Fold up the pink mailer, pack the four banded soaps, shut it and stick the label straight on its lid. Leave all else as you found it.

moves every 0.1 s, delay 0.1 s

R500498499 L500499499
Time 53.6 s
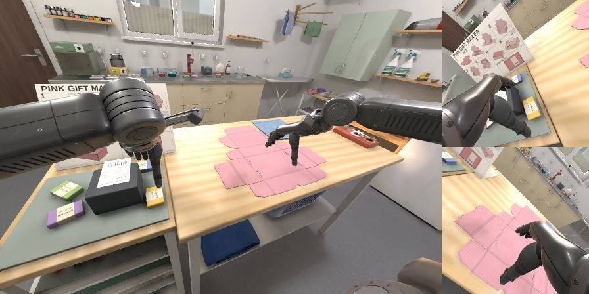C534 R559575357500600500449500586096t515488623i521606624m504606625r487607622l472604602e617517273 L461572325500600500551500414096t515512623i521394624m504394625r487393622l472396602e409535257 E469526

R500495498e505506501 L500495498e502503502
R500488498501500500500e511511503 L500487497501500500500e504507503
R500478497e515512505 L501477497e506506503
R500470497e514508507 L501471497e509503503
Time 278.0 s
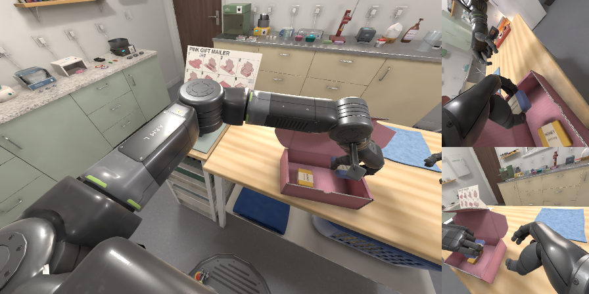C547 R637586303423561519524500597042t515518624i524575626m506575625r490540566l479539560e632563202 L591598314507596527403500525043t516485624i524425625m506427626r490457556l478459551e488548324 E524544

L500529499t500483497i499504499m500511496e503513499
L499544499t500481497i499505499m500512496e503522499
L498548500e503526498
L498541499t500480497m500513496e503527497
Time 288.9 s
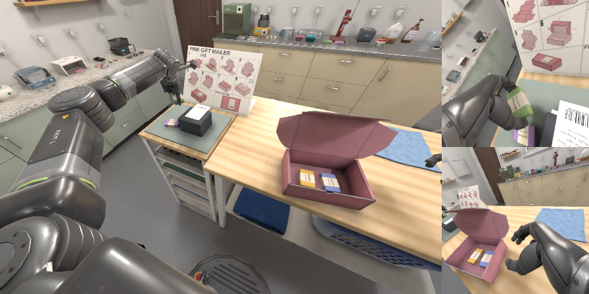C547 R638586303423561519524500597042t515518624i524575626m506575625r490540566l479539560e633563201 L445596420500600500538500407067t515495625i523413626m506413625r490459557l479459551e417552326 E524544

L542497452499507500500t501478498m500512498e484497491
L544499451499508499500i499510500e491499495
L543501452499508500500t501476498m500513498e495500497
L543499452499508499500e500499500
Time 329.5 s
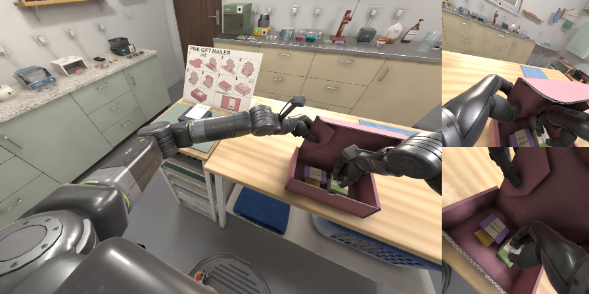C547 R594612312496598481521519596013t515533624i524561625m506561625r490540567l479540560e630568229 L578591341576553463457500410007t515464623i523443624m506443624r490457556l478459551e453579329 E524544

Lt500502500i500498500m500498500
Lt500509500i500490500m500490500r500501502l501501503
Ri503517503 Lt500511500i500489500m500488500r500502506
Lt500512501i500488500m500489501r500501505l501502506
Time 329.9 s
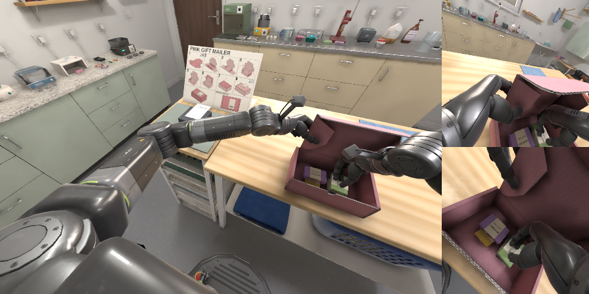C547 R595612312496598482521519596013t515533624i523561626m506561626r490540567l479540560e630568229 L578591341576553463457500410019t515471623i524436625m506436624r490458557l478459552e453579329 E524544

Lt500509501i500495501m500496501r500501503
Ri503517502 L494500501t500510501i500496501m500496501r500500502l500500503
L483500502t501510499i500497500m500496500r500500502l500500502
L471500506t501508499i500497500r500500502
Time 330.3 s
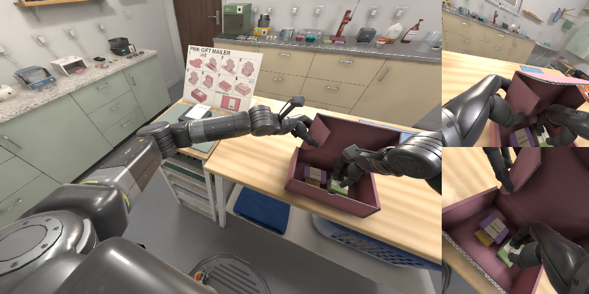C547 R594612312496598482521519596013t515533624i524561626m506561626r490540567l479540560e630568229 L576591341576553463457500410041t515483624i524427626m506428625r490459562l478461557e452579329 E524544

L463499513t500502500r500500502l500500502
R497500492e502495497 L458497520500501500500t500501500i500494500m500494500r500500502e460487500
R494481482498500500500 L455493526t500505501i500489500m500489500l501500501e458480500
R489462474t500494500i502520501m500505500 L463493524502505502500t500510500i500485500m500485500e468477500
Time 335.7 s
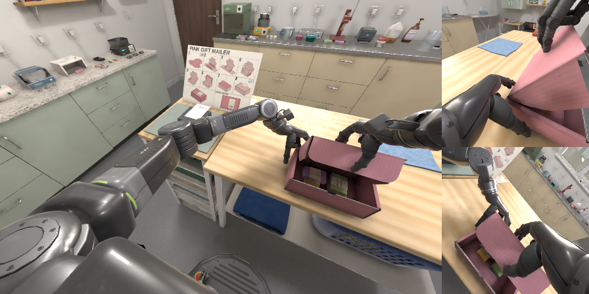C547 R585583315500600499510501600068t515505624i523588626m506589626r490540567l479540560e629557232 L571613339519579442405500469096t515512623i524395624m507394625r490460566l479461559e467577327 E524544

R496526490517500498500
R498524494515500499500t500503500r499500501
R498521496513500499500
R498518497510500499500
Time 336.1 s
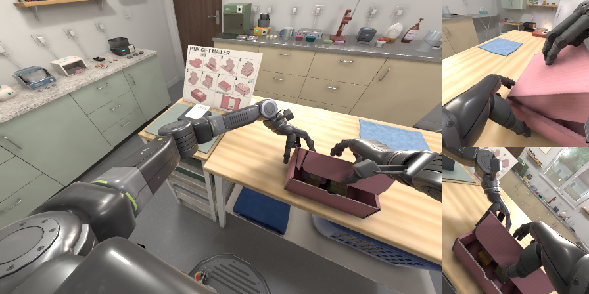C547 R583591312502598520509479597070t515504624i523588626m506589626r490540566l479540560e632564220 L571613339519579442405500469096t515512623i524395624m507394625r490460566l479461559e468577328 E524544

R498518496508500499500t499501500i500503500m500502500l500499500
R498516498500500500500t500501500
R498513500491500501500t500501500e499498510
R496509499484500502500
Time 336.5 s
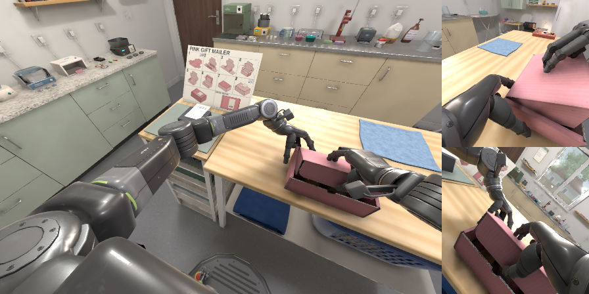C547 R583598311503596528509472595073t515503624i523592625m506590626r490540566l479539560e632568215 L571613339519579442405500469096t515512623i524395624m507394625r490460566l479461559e468577328 E524544

R494508494482500502500i501499500
R493508490483500501500t499502500i501499500
R492508488485500501500i501498500
R493509489489500501500
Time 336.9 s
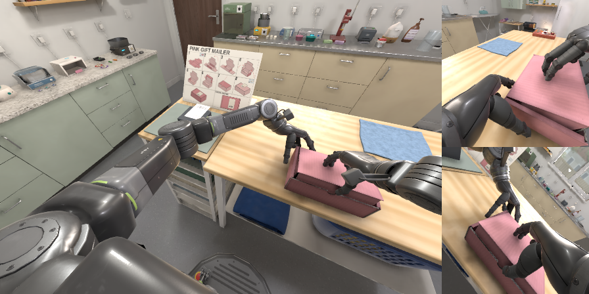C547 R581601308501600508510492599075t515503624i524592625m506594625r490540566l479539560e631566220 L571613339519579441405500469096t515512623i524395624m507394625r490460566l479461559e467577327 E524544

R494508491492500501500t500499500m500496500
R496506494
Rm500496500
hold
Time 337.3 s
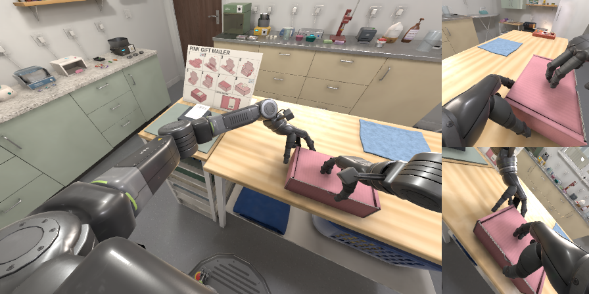C547 R580604305500600500510500600074t515503624i524591625m506592625r490540566l479539560e631566223 L571613339519579442405500469096t515512623i524395624m507394625r490460566l479461559e467577328 E524544

Rm501496500
hold
Rm501496500
R498501500499499500500 L498499500500499500500 B500500498
R497501501 L496499501 B500501496
R496501502499498500500m500496501 L494499502500498500500e494497502 B501502494
R495501502m499496501 L493499502 B501503492
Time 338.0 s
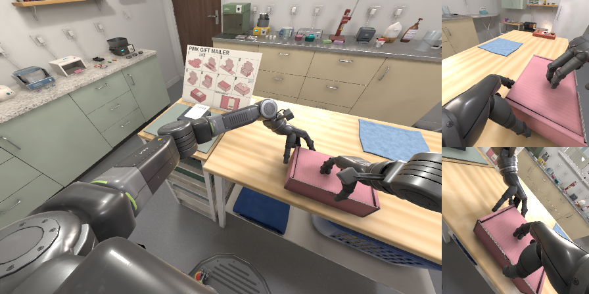C547 R579604305500600500509500600073t515503624i524591625m507591625r490540566l479539560e631566223 L570613339520579442405500468096t515512623i524395624m507394625r490460566l479461559e467577328 E524544

R494501503499498500500 L492499503500498500500 B501503489
R494501504499497500500 L491499503500497500500 B501504487
R494501504499497500500 L489498504500497500500 B502504485
R493501505499497500500 L488498504500496500500 B502505484
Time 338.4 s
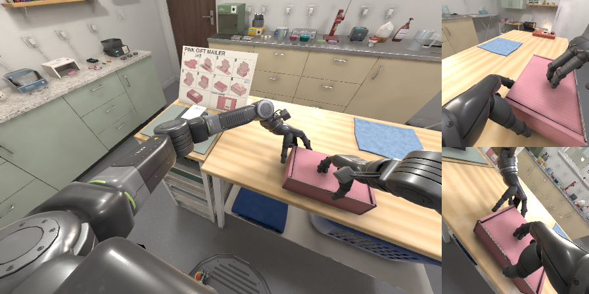C547 R578604307500600500506500600073t515503624i524591625m506591625r490540566l479539560e630567225 L568614340521579442406500465096t515512623i524395624m507394625r490460566l479461559e464577328 E524544

R492501506499496500500 L487499505500496500500 B502505482
R491501506499496500500 L486499504500496500500 B502506480
R491501506499496500500 L485499505500496500500 B502506478
R490501507499495500500m500498500 L484499504500495500500 B502507478
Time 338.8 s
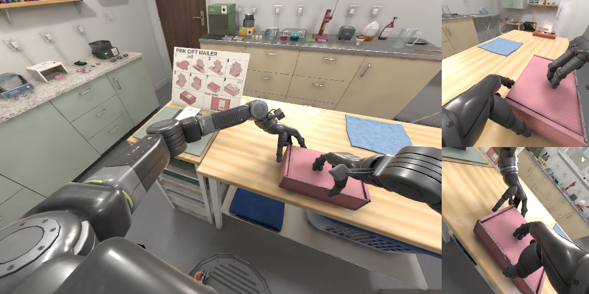C547 R575604309500600500501500600073t515503624i524591625m506590625r490540566l479539560e629567228 L564613342524579444408500461096t515512623i524395624m507394625r490460566l479461559e458577329 E524544

R490501507499495500500 L483499505500495500500 B502507477
R489501507499495500500 L483499504500495500500 B503507476
R489501507500495500500 L483499505500495500500 B503507475
R489501508500495501500 L483499505500495500500e479497500 B503507475
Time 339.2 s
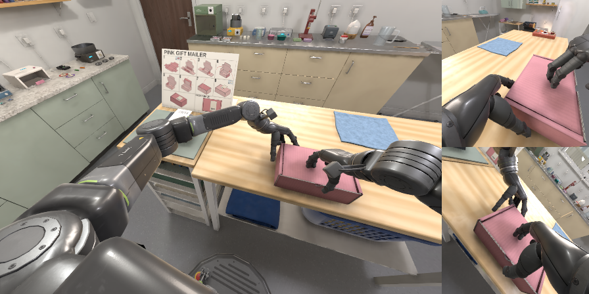C547 R572604312501600500495501600073t515503624i524591625m506591625r490540566l479539560e628568232 L558613344528579445411500455096t515512623i524395624m507394625r490460566l479461559e451577330 E524544

R489501507500494500500 L482499504500495500500e479496500 B502507475
R488501507499495500500m499498501 L482498503500495500500e479496500 B503507475
R488501506499495500500 L482499503500494500500 B503508475
R489501507499495500500m499498501 L482499504500495500500 B503508476
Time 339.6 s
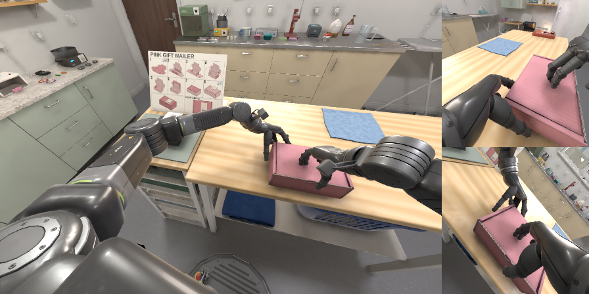C547 R568604315500600500488500599073t515503624i524591625m507591625r490540566l479539560e627568236 L552613346531579447414500449096t515512623i524395624m507394625r490460566l479461559e443576330 E524544

R490501506499495500500 L483499504500495500500 B502507476
R489501505499495500500 L483498502500495500500 B502506477
R490501505499495500500m500500501e496498510 L485499501500495500500 B502506478
R491501504499496500500 L485500501500496500500 B502506479
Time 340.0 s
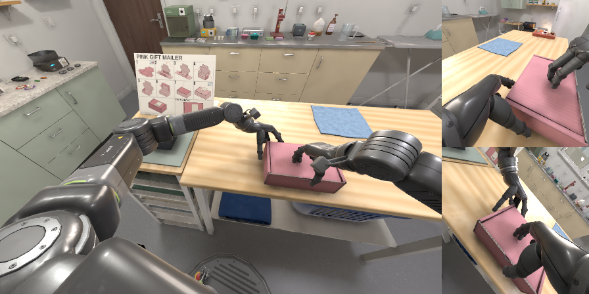C547 R564604317500600500481500598073t515503624i524591625m506590626r490540566l479539560e625569240 L546613347535579449418500443096t515512623i524395624m507394625r490460566l479461559e436576329 E524544

R491501504499496500500m500499500 L487500501500496500500 B502506480
R492502504499497500500 L487499500500497500500 B502505483
R493502503500497500500 L489499500500497500500 B502505485
R494501502500497500500 L490499500500497500500 B501504487
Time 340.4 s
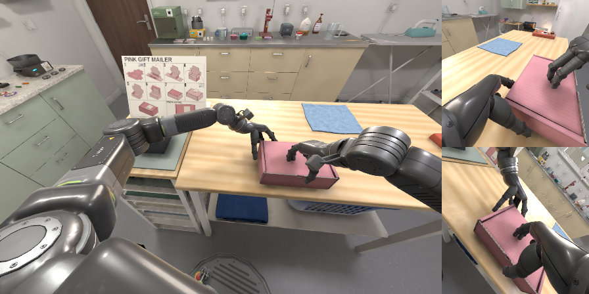C547 R560604319500600500476500597073t515503624i524591625m506591625r490540566l479539560e624568243 L540613348538579452421500438096t515512623i524395624m507394625r490460566l479461559e430575328 E524544

R495501502499497500500 L492499500500497500500 B501503488
R496501501499498500500 L493499499500498500500 B501503490
R497501501m500500501 L495499499 B501502492
R498501500499499500500 L496499500500499500500 B501502495
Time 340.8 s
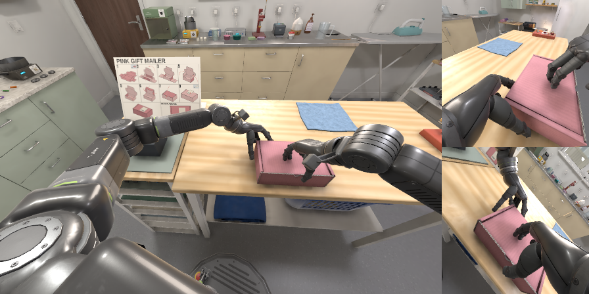C547 R558604320500600500472500596073t515503624i524591625m506590625r490540566l479539560e623568244 L537613349539579453423500436096t515512623i524395624m507394625r490460566l479461559e427575327 E524544

R499501500
hold
hold
hold
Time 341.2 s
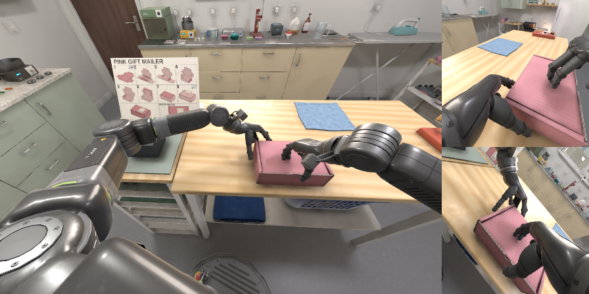C547 R557604321500600500471500596073t515503624i524591625m506590625r490540566l479539560e622568245 L536613349540579453424500435096t515512623i524395624m507394625r490460566l479461559e425575326 E524544

R502479501501498501500t500507500i500494500m500494500 L493483510
R505462504501495501500t500512500i500489500m500489500 L485466519
R511459510504489503500t500513500i500488500m500488499 L475451520
R515477513504484504500t500512500i500488500m500488500 L468450511500499500500t500493501i500503501m500503500
R519489516505481505500t500510500i500493500m500495500 L462453507499498502500t500488501i500508501m500508500
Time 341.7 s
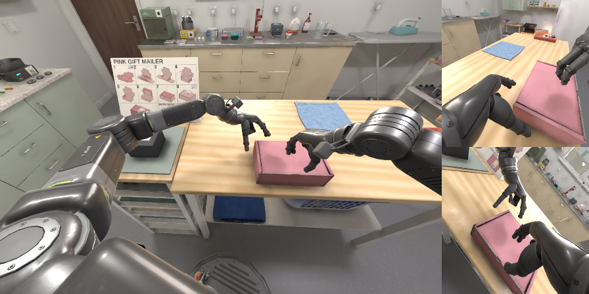C547 R559594322499600501465498594053t515513624i524581625m506580625r490540566l479539560e623564245 L531604354540579453424500435096t515512623i524395624m507394625r490460566l479461559e423571326 E524544

R520492517506480506500t500502500i499495500m500495500 L457461509498497505500t500485501i500512501m500512500
R519493517506480506500t500502500i499496500m500497500 L451476512496496509500t500487500i500511500m500512500e476479492
R520493517506480506500i500498500m500498500 L446489515495494512500t500487500i500510499m500512500e477481491
R519492517506480505500t501512498i500494499m500494498r500500498l500501498 L443497516494492514500t500486500i500511500m500512500e480484491
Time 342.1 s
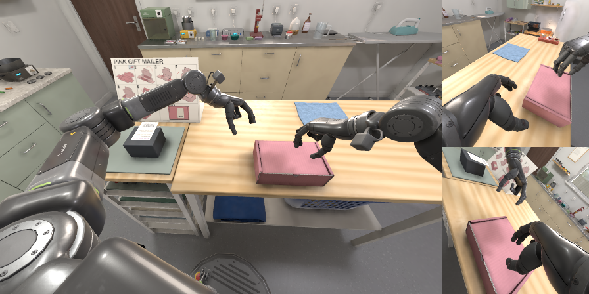C547 R566590329490599507443489582039t515519624i524573625m506573625r490540566l479539560e624566243 L516589358538580453427495432076t515497624i524407626m507405625r490460566l479461559e413563324 E524544

R519492517506480505500t500502500i500499500m500499500r501500500l501500500 L442499516494492515500t500484500i500512500m500512500e481487490
R519492517506480505500t501508499i499495499m500495499r500500499l500500499 L443499517494492515500t500487500i500513500m500512500
R520493517506480505500t499496501i500502500m500502501r500500501l500500501 L442500517494492515500t500491500i500512500m500512500
R520493517506480505500 L444499517494492514500t500499500i500507500m500511500
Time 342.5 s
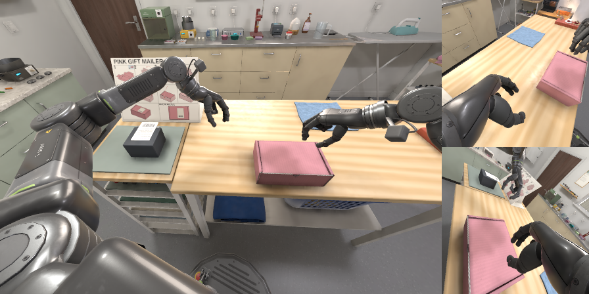C547 R572588335482598510427480566029t515526624i524570625m506570625r490540566l479539559e621568247 L496589363529582451435479427049t515482624i524419626m506418625r490460566l479461559e406558320 E524544

R520493517506480505500 L443499517494492515500t500499500i500505500m500505500
R519492517506480505500 L443499517495492515500i500502500m500501500
R518492516506482505500t500499500 L442500517495492515500t501488498i499506499m500504499r500500498l500500499
R512495510504488503500 L443500517494492515500t500499500i500501500m500501500r500499500l500501500e501490501
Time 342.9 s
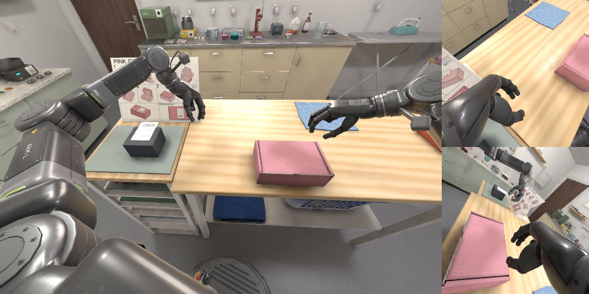C547 R579585342473596511415471543033t515523624i524571625m506571625r490540566l478539560e615567257 L474589370519582447449462423033t515477624i524429625m506429625r490460566l479461559e402555318 E524544

L443500516494492515500t501491498i500506499m500506499r500500499l500500499e502489501
R502499499500499500500 L444499516494492515500t499505501i501499501m500499501r500500501l500500501
R501499498500500500500 L444499516495493515500i500499500m500499500
L444500517494493515500
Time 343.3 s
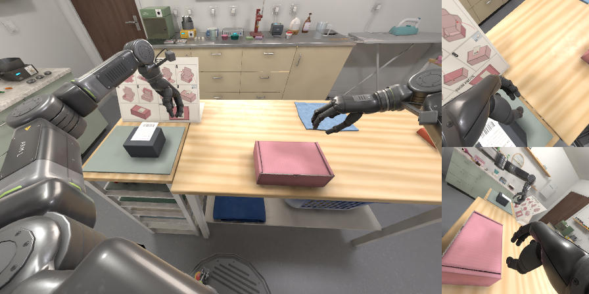C547 R582584345467594511411466529034t515522624i524571625m506571625r490540566l478539560e610565263 L449589377509580441469446422022t516470623i524434625m506433625r490460565l479461559e402552317 E524544

L443500518494492515500
L444501518494492516500
L447500516495493515500
L465499510497496510500
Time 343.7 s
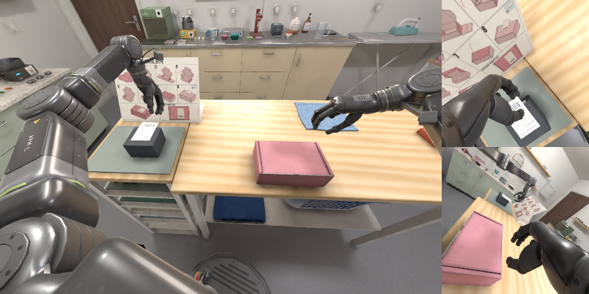C547 R582584346467594511411465529034t515522624i524571625m506571625r490540566l478539560e610565263 L428590384501576435488436424030t515476625i523431625m506431625r490460566l479461560e408549321 E524544

L485498503
L498499500501500502500
hold
hold
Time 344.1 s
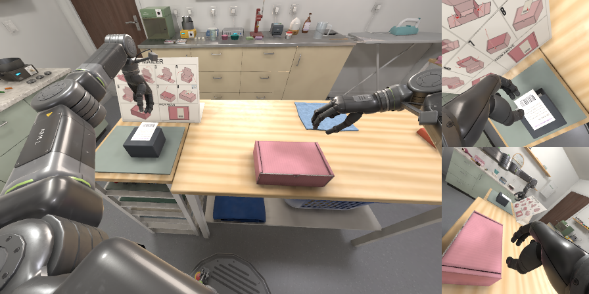C547 R582584345467594511411466529034t515522624i524571625m506571625r490540566l478539560e610565263 L418590386498574433496433426030t515476625i523431625m506431625r490460566l479461560e414547324 E524544

hold
R501499498
R502499498 L503498498
R503499497
hold
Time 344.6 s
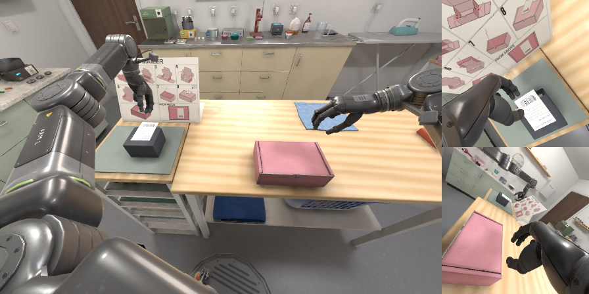C547 R583584345467594511411466529034t515522624i524571625m506571625r490540566l478539560e610565263 L418590386497574433497433426030t515476625i523431625m506431625r490460566l479461560e414547324 E524544

R501499498
hold
hold
L504515498
L506531498500501500500
